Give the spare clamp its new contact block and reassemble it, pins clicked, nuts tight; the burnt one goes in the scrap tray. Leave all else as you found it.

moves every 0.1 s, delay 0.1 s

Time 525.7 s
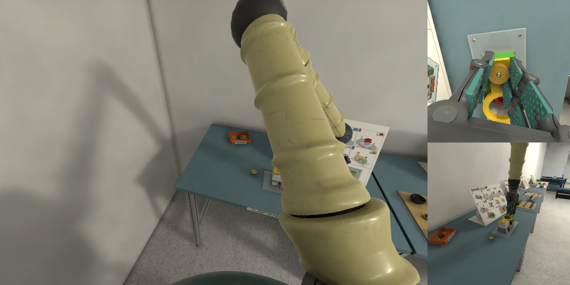C539 R614645375501600500431501428024e525506363

R498502497500528500500
R498502497499528500500
R498502497499526500500e491513505
R498502497499517500500
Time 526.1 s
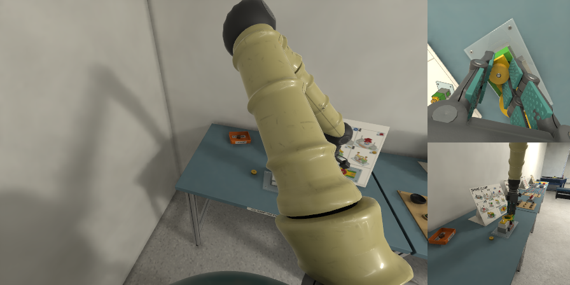C539 R613645375501600500407501462024e521510364

hold
hold
hold
R500499499500500500500
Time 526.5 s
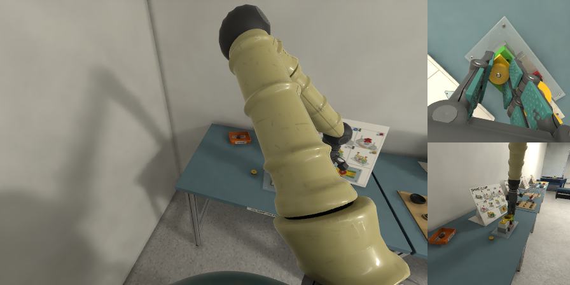C539 R613645375501600500403501477024e519512365

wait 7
R500499500500500500510
R500499500500500500508
hold
hold
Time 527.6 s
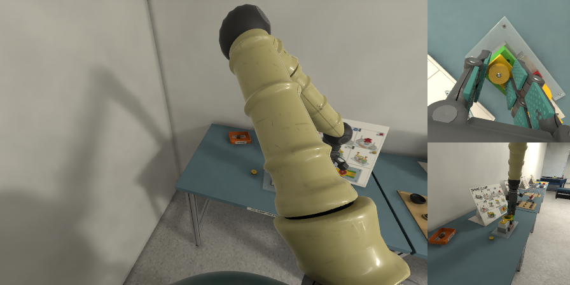C539 R614645375501600500403501476032e519512365

R499500499500495500500
R499501499499476500500
R499502499499457500500e516485495
R500502499500448501500e520481493
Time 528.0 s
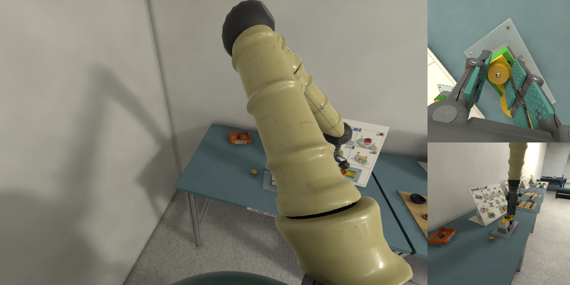C539 R614645375501600500411501454032e521511365

R500502499500446501500
R500501499500445500500e525478490
R500501500500444500500
R500501501500443499500e530476487
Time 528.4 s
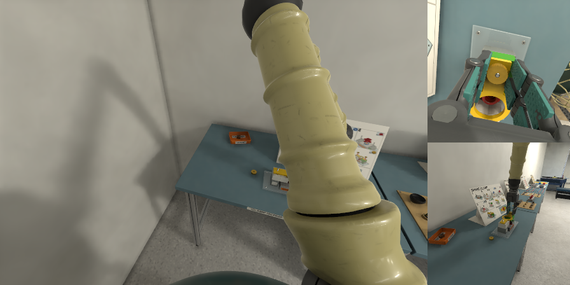C539 R613645375500600500472500404032e531501361

R499501500500442500500
R498501499500441500500
R499501499500441500478e539478482
R499501500499456499500
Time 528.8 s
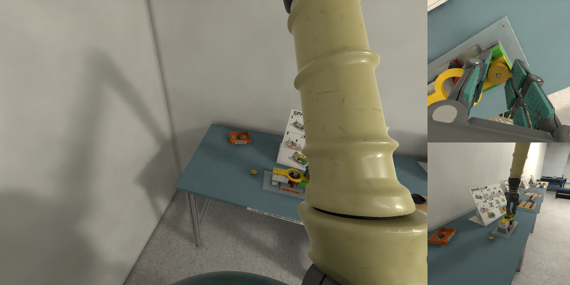C539 R613645375500600500554500416032e547490354

R499501501500480499500
R499501501500495500500
hold
hold
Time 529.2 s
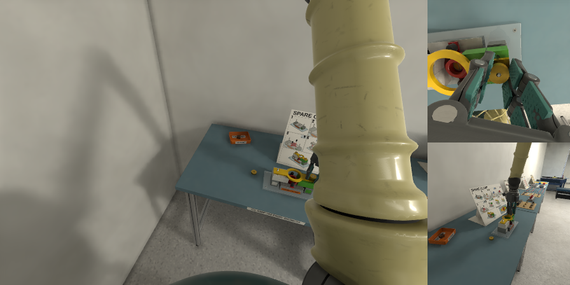C539 R613645375500600500577500436024e554486351

R499501500500519500500
R499501499500537500500
R499501499500541500500
R499501499500538500500e471519514
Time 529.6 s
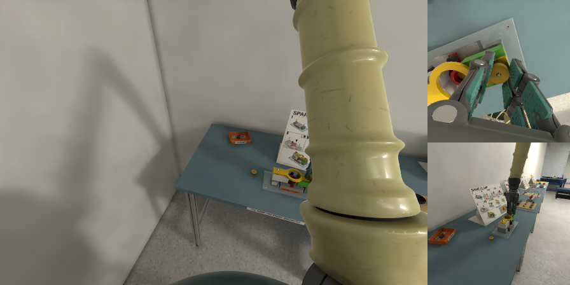C539 R613645375500600500552500415024e549488352

R500501499500535500500
R500501499499531500500
R500501499499523500500
R500501499500516500500
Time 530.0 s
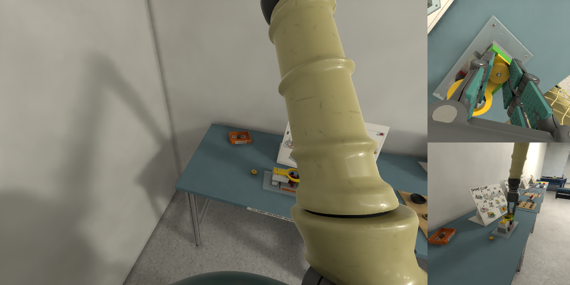C539 R613645375500600500510500400024e539494357

R499501498500512500500
R499501498500512500500
R499501498500512500500
R499501498500512500500
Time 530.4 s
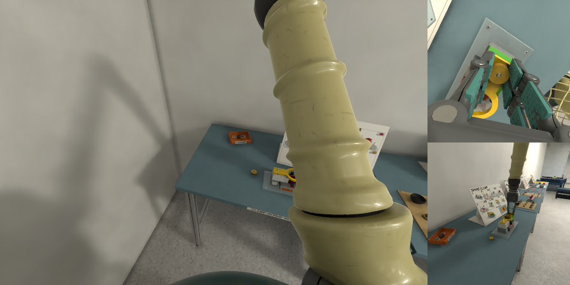C539 R613645375500600500494500400024e536496358

R499501498500512500500
R499501498500512500500e489509506
R499501498499512500500
R499501498499512500500
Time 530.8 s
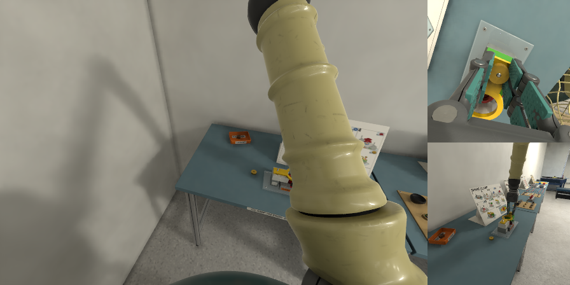C539 R613645375500600500481500402024e533499359

R499501498500512500500
R500499499500498500500
hold
hold
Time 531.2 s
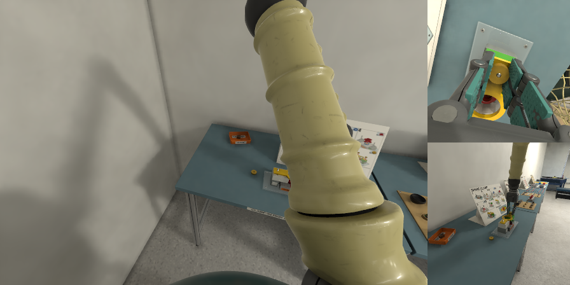C539 R613645375500600500477500403024e532500360

hold
hold
R500499499500500500514
hold
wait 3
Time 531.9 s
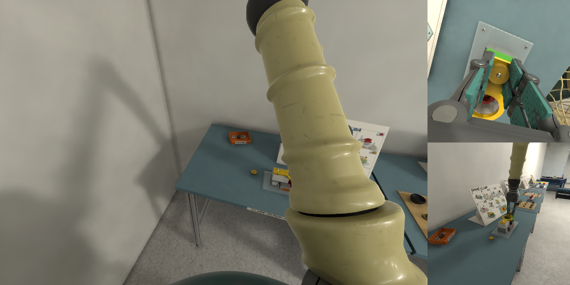C539 R613645375500600500478500402024e533499360

hold
hold
hold
R499499500
R499494500
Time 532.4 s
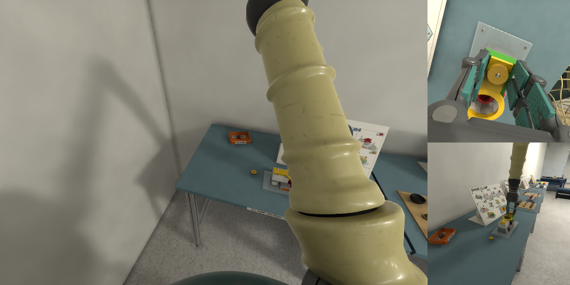C539 R614645375500600500478500402038e533499360

R500489500
R500486500
R497486501500499500500
R489488504500492500500e485494492
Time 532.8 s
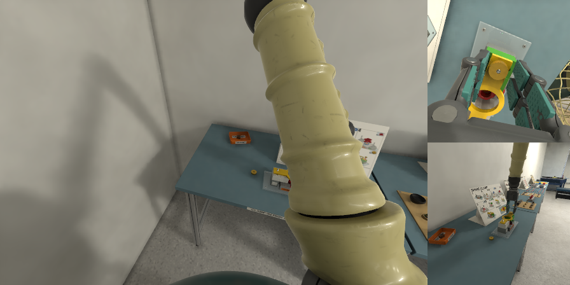C539 R613642375500600500478500402038e531498358

R478490509500483500500
R465493515500473500500
R457495518500467500500
R454498520500464500500e478489485
